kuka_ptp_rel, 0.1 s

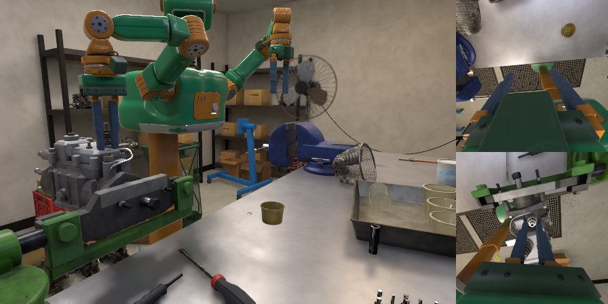R joints 118 3 82 111 -118 -86 81, 202 -408 247, 0 0 -100, -28 -96 0, 17. L joints 146 36 -110 91 -46 104 -128, 324 149 367, 1 0 -100, 0 -100 0, 80. Torso joints 936. Camera 747 -745 340, -57 80 -18, 82 58 0

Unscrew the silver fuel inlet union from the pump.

R: PTP_REL {A1 -1.25, A2 0.15, A3 -0.11, A4 0.77, A5 1.35, A6 -0.19, A7 3.83}
